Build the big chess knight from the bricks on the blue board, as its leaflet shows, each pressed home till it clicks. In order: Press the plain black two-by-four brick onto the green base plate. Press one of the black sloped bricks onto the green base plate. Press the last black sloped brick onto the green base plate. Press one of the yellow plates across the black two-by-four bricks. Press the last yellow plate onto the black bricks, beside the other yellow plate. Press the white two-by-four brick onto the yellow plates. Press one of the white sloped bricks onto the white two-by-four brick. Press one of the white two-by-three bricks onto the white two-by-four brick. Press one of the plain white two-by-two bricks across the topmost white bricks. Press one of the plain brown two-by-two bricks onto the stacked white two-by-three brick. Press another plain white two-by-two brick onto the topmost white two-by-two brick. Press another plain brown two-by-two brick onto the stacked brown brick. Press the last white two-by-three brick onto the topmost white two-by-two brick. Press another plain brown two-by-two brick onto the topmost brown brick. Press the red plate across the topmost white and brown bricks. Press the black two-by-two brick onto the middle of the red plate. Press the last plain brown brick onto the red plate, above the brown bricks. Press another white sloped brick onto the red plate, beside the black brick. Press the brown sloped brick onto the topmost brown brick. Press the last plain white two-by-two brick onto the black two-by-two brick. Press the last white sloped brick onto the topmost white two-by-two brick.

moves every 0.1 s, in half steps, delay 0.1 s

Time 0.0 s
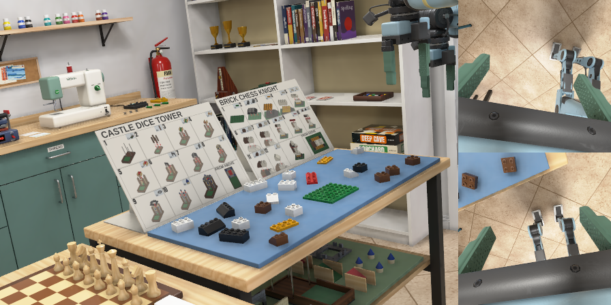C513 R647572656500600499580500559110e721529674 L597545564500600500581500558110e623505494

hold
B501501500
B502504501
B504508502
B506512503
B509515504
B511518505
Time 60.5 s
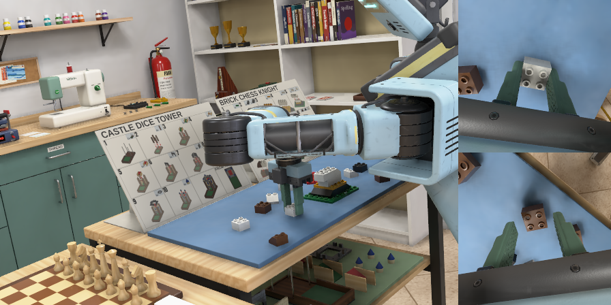C513 R608615642500600500507500400047e673546681 L527621584500600500559500419031e493556516

L532432532500494500500
L556424556500492500500
L573432575500490500500e527454600
L579446585500490500500e539456612
L583464588500490500500e549468614
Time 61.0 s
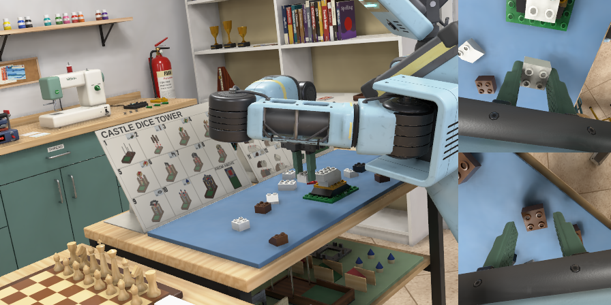C513 R608614642500600500507500400047e673546681 L540603597500600500564500424031e496547530

L582480582500490500500
L563500562502492499500
L536520537
L514518516
hold
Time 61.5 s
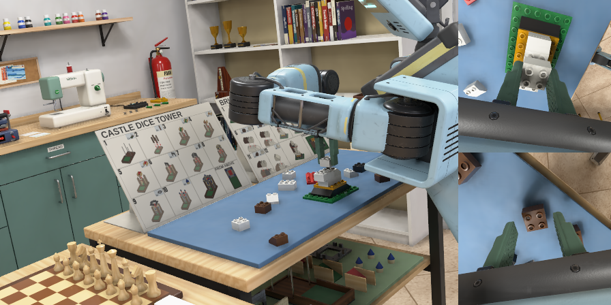C513 R608615642500600500507500400047e673547681 L556602614500600500569500428031e507544554

hold
hold
R498520501500498500500 L499508498
R495538502 L499512498
R496540502500498500500 L501510502
R498530501 L502502505
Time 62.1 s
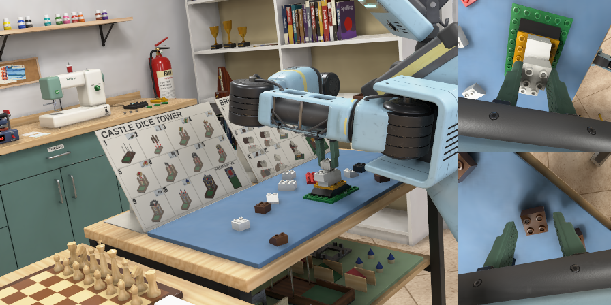C513 R607619643500600500508500400047e672549682 L556604614500600500569500428031e507545555

R500518500 L499502503
L496500500
L497502497
L499504494
L500514496
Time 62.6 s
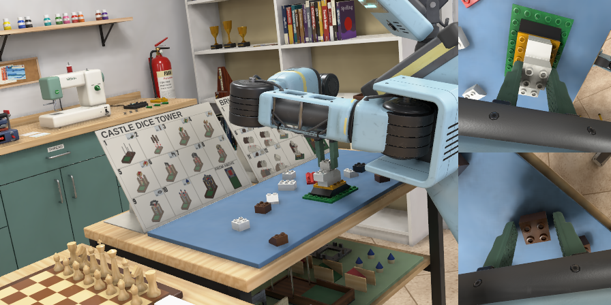C513 R607623643500600500509500400047e671551682 L556604614500600500569500428031e507545555

L501522497
L502522499
L502518499
L502510499
L502504499
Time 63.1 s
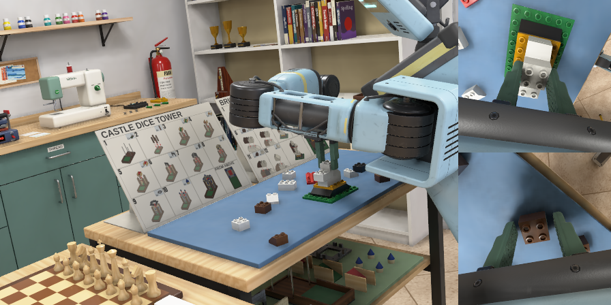C513 R607623643500600500509500400047e671551682 L556605614500600501569501428031e507546555

L502502499
hold
hold
R500500500500500500460 L502502499499500498517
R500500500500500500460
R500500500500500500460 L500500500
